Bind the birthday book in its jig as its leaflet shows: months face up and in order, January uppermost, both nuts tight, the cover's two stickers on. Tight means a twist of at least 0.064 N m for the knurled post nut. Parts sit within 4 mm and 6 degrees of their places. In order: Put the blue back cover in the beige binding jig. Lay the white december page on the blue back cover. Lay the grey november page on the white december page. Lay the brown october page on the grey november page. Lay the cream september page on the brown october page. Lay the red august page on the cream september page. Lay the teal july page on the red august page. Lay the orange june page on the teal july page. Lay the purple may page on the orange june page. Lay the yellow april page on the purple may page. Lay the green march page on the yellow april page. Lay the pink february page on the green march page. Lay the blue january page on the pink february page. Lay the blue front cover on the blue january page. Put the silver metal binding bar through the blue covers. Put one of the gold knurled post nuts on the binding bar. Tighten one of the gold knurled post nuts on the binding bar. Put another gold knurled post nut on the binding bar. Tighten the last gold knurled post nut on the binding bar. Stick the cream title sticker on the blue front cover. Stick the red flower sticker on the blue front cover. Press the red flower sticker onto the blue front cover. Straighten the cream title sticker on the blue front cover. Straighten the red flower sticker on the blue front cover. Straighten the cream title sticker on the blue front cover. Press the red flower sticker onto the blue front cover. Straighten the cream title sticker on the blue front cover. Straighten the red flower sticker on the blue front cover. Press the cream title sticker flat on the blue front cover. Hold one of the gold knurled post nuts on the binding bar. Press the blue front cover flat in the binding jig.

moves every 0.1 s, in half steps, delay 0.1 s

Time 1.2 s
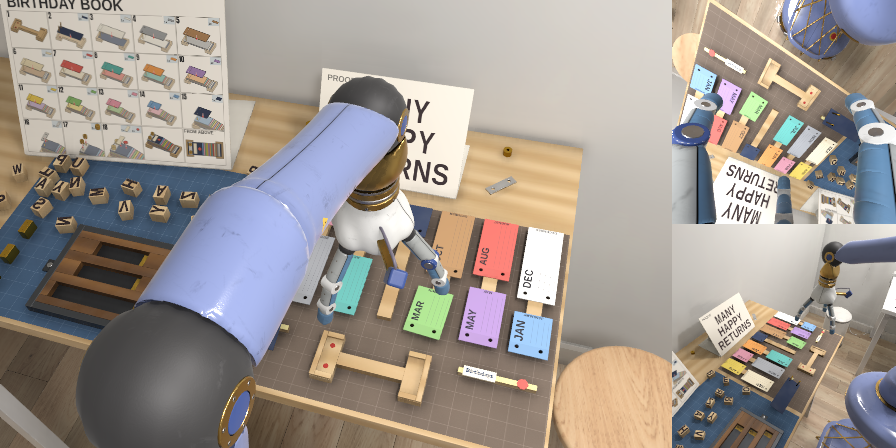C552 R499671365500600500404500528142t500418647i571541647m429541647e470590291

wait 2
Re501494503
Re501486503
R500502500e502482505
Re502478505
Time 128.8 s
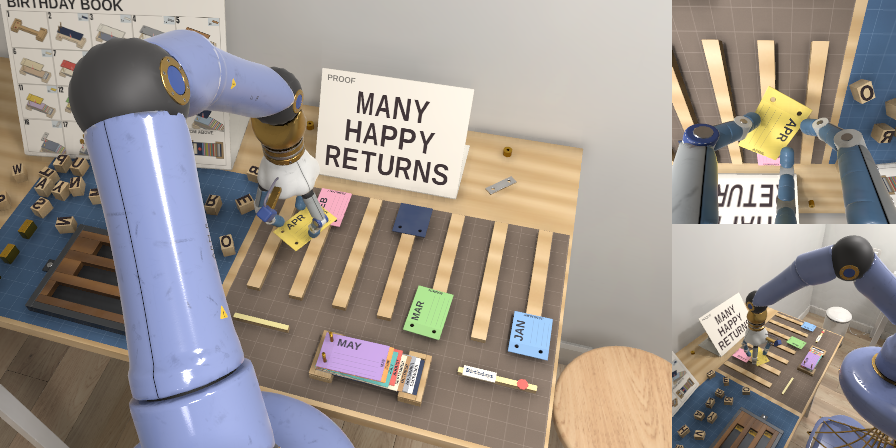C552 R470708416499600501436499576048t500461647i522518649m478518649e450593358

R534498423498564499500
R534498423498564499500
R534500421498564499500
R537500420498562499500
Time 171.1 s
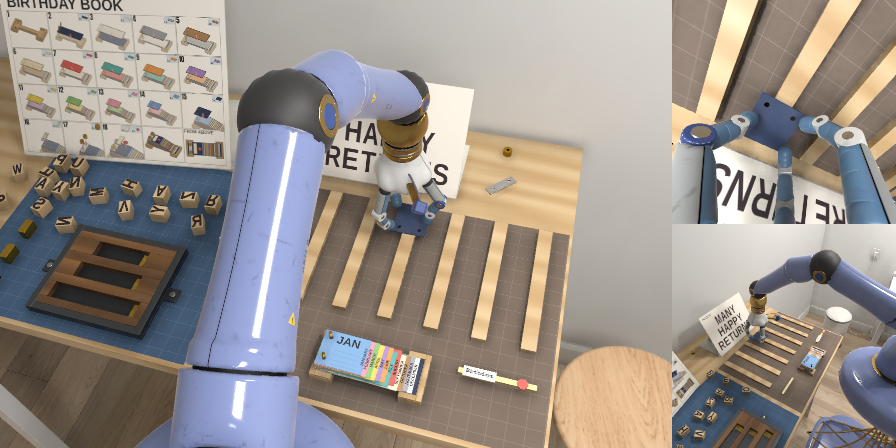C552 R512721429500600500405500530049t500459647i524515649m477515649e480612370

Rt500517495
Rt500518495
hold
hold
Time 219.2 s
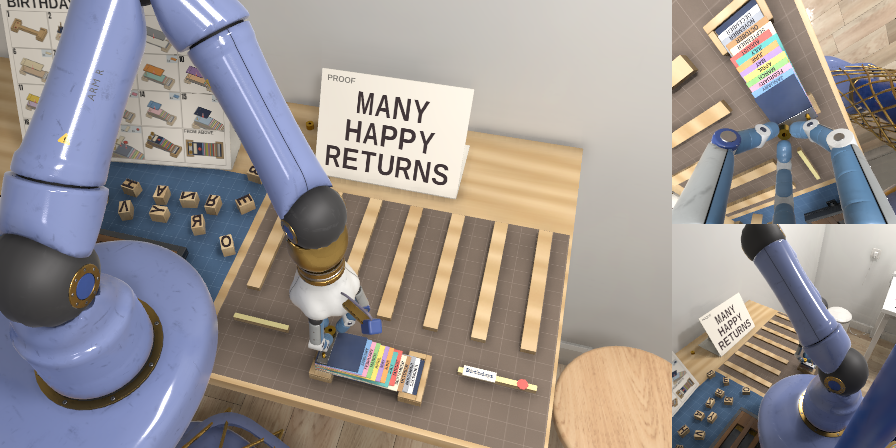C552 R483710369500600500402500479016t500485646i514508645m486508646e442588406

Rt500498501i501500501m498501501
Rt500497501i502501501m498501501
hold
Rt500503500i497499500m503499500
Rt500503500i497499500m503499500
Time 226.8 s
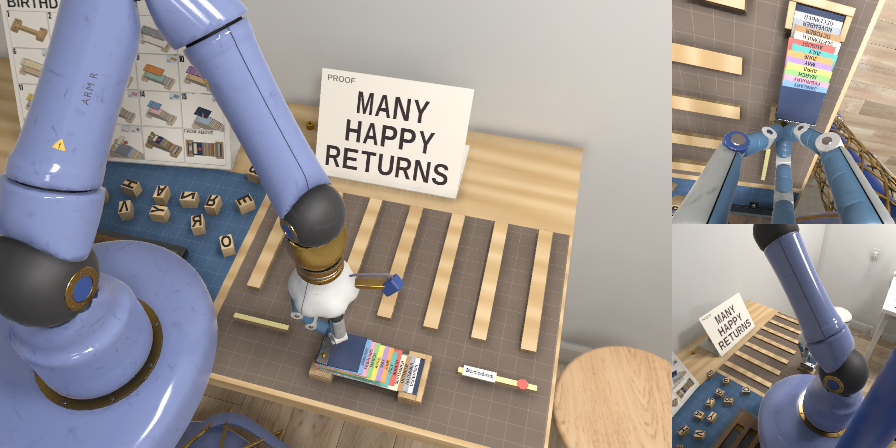C552 R483710369500600500433500426000t500491647i506503645m493503645e444583400

R501510503498610499500i499500500m505500499
R502510501498568499500m506500499
Rm507500499
R503510499500506500500
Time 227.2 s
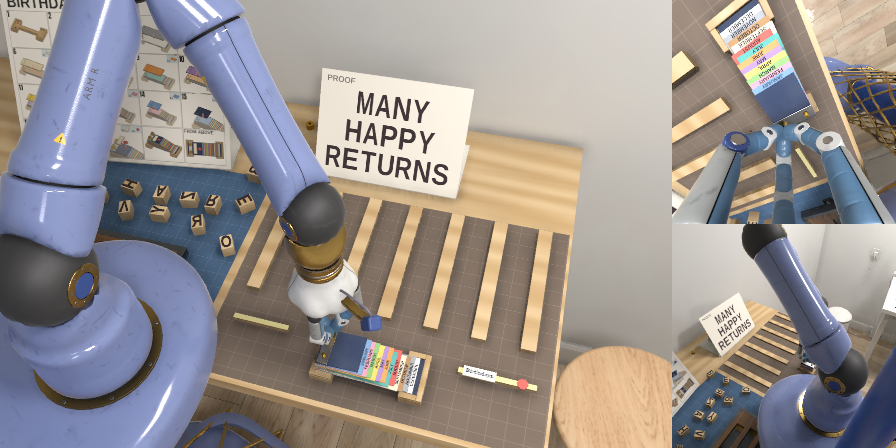C552 R483710369500600500402500478000t500491647i507503645m494503646e442587406

Rm507500498
hold
R503508499m507501497
R503504499
R503498499498498499500
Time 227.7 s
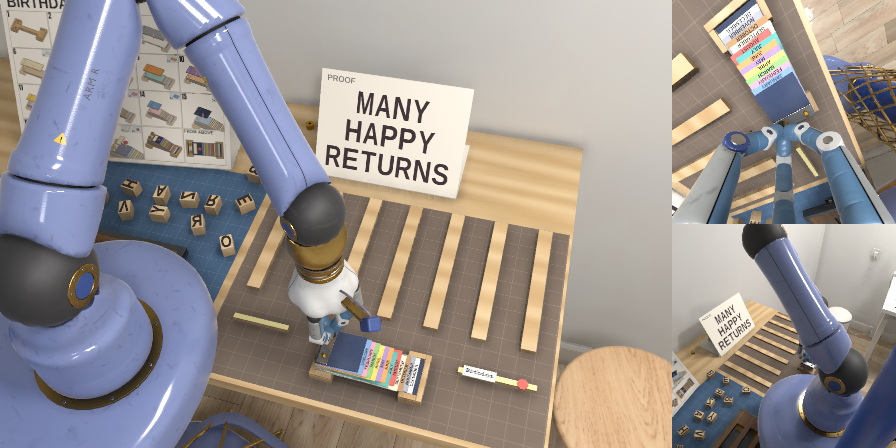C552 R483710369499600500402499479000t500491647i507503646m494503646e442587406

R502494501500482500500m505500498
R502492501501460498500m502499499e497490492
R502494501501428498500m500499499
R500498500500402500500m500499499
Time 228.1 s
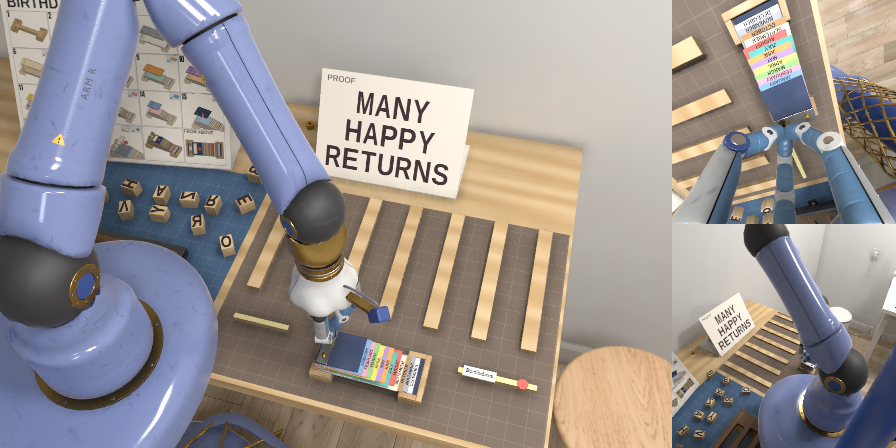C552 R483708369500600500410500456000t500492647i508504647m494504646e441586405

R500500500502390501500
R500500500502386501500
R500500500500386500500
R500500500500384500500
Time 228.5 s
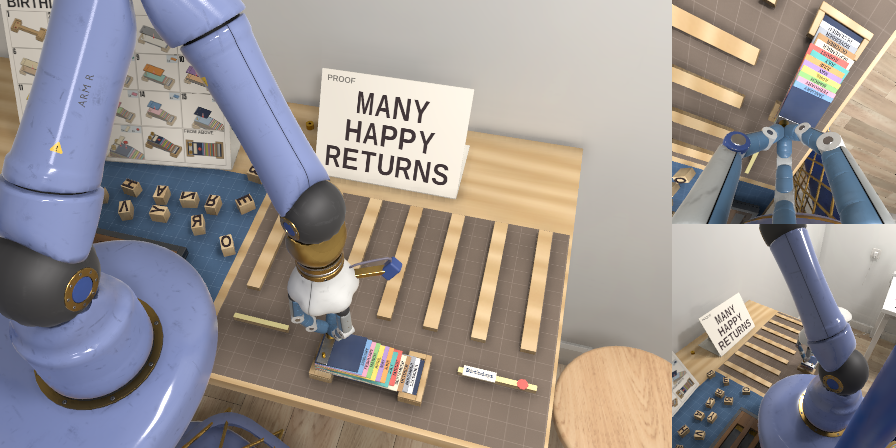C552 R483709369500600500473500404000t500492647i507504646m493504646e444580397

R500500500500386500500e510484465
R500498500502386501500
R500498500501386503500
R501500498499386502500
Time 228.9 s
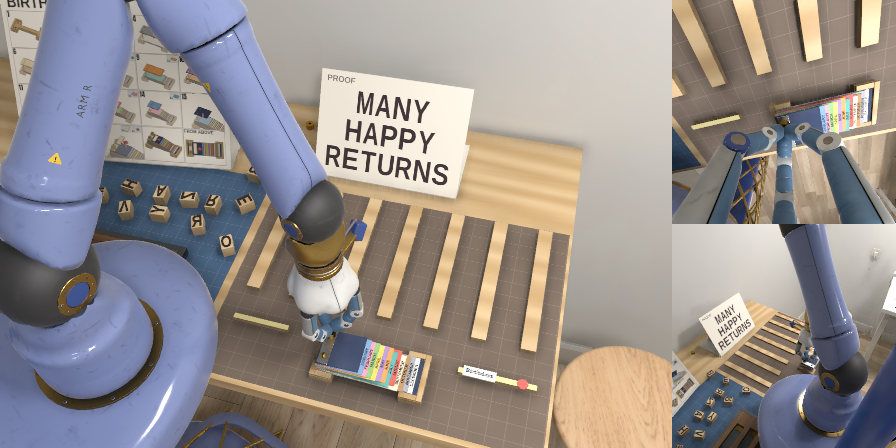C552 R483708369500600500557500418000t500492647i507504646m493504646e446576389

R500500500500386500500
R499500502502386501500
R500500500502386501500
R500500500502384501500
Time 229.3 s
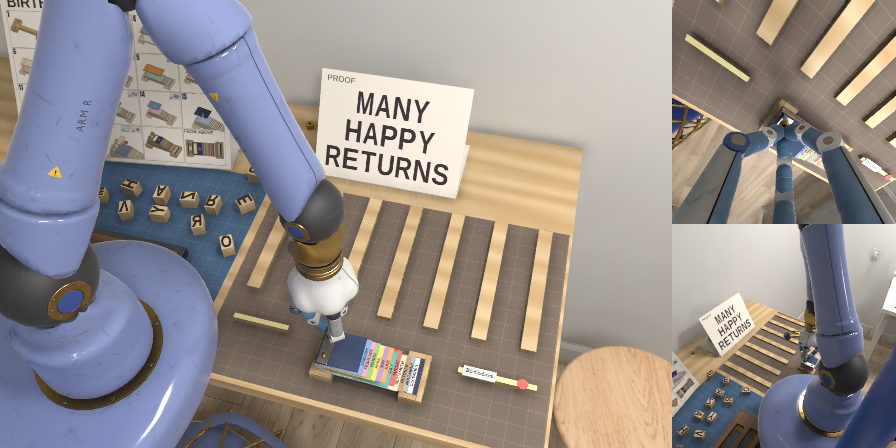C552 R483708369500600500600500492000t500492647i507504646m493504646e449573380

R500500500500386500500
R500500500500388500500
R500500500499386502500e507498477
R500500500499386502500
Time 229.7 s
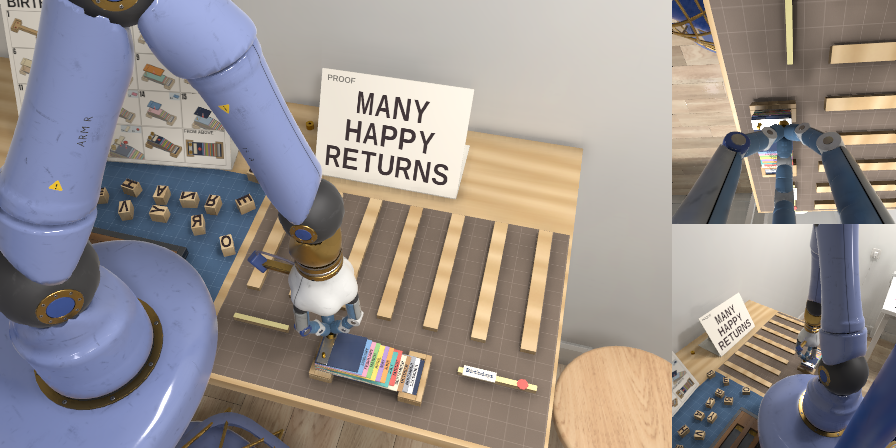C552 R483708369500600500569500572000t500492647i507504646m493504646e451571372

R500500500502386501500
R500498500502388501500
R500498500500388500500
R500500500500386500500
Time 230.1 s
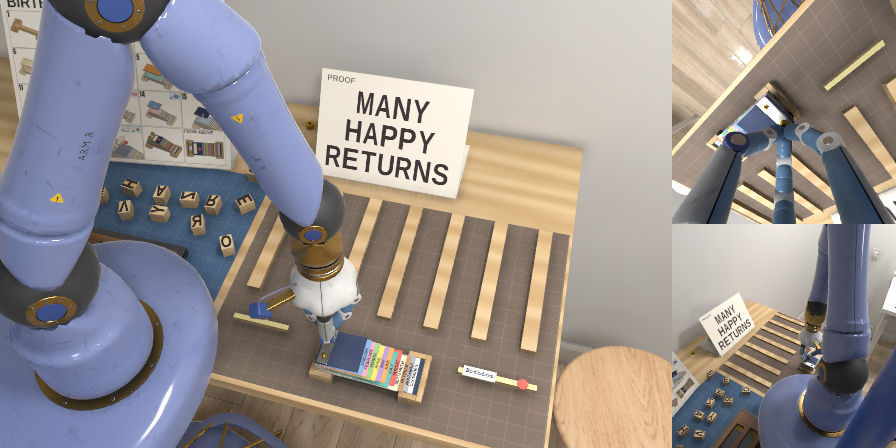C552 R483708369500600500488500599000t500492647i507504646m493504646e452570366

R500500500502386501500
R500500500502392501500e508500480
R500504500500418500500
R499508502500446500500
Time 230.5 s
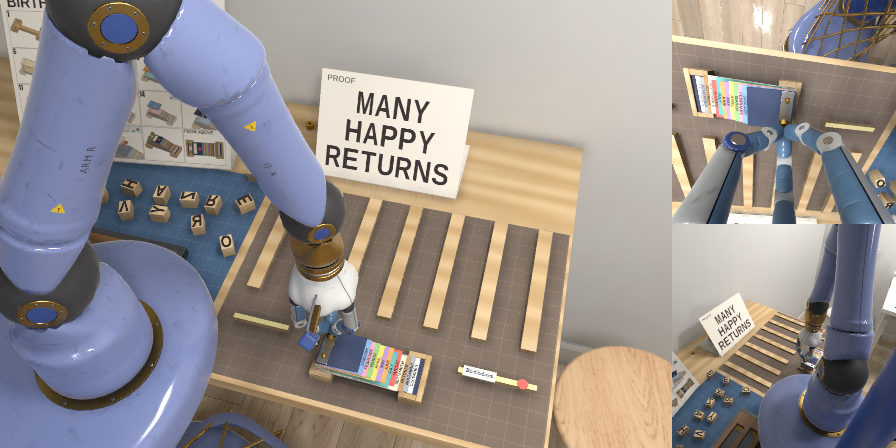C552 R483708369500600500419500558000t500492647i507504646m493504646e454570360

R500510500500472500500
R501510498
Ri498498499
Ri497497499m504498499
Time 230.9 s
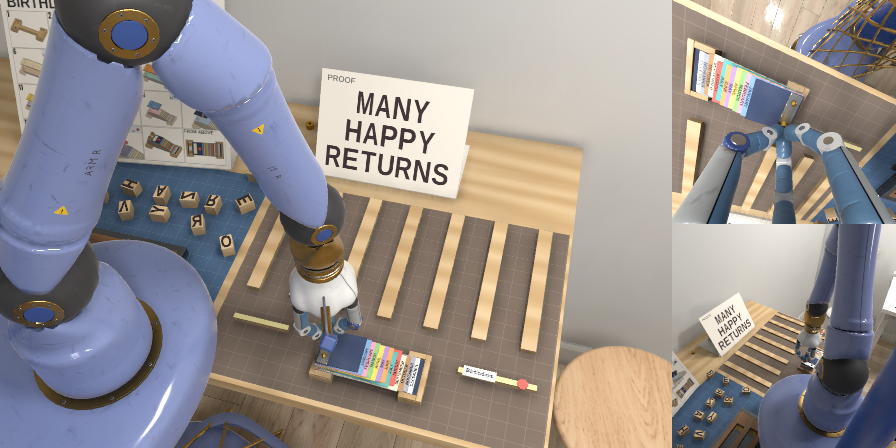C552 R483710369500600500409500542000t500492647i506504646m493504646e456571359

Ri496497498m505497499
Ri495496498m507496499
R502508501500510500500i494495498m508496498
R501508498500550500500i496498499m509495498
R501510498500592500500i497500499m508495497
R502510496498612499500i498500499m508496495
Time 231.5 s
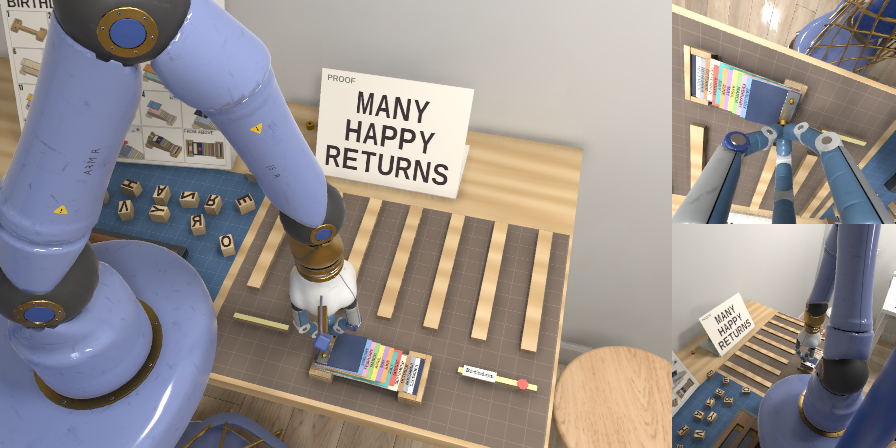C552 R483709370500600500417500556000t500491647i507503646m495503647e456571360

R500510496497616501500m506497495
R499510497499614502500m504498496
R499508497498616499500m503498497
R499508497498616499500m501499499
